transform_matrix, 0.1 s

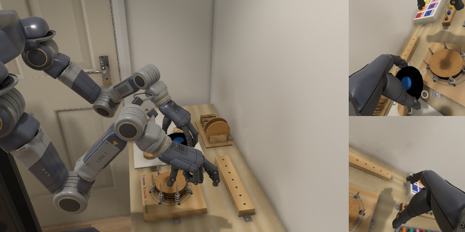R 522 -274 172, 14 -3 -99, 97 -22 14, 96, tips 15 -13 122, 23 105 125, 6 106 126, -10 40 66, -21 39 59. L 519 -45 143, 0 0 -100, -81 59 0, 93, tips 15 8 124, 24 -98 125, 6 -102 125, -10 -41 59, -22 -41 53. Base. Camera 402 -830 704, 12 86 -50, 99 -15 -3
right matrix: 0.221 0.966 0.137 0.522 0.975 -0.219 -0.034 -0.274 -0.003 0.141 -0.990 0.172; gripper: 0.096; thumb: 0.015 -0.013 0.122; index: 0.023 0.105 0.125; middle: 0.006 0.106 0.126; ring: -0.010 0.040 0.066; little: -0.021 0.039 0.059
left matrix: -0.592 -0.806 -0.001 0.519 -0.806 0.592 0.003 -0.045 -0.001 0.003 -1.000 0.143; gripper: 0.093; thumb: 0.015 0.008 0.124; index: 0.024 -0.098 0.125; middle: 0.006 -0.102 0.125; ring: -0.010 -0.041 0.059; little: -0.022 -0.041 0.053
base: 0.000 0.000 0.000

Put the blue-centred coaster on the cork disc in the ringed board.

right matrix: 0.222 0.957 0.186 0.534 0.975 -0.217 -0.045 -0.318 -0.003 0.192 -0.981 0.176; thumb: 0.015 -0.012 0.123; index: 0.023 0.105 0.124; little: -0.022 0.039 0.060
left matrix: -0.604 -0.797 -0.002 0.500 -0.797 0.604 0.004 -0.091 -0.002 0.004 -1.000 0.143; gripper: 0.078; thumb: 0.015 0.001 0.127; index: 0.023 -0.094 0.126; middle: 0.006 -0.099 0.126; ring: -0.011 -0.041 0.059; little: -0.022 -0.040 0.053
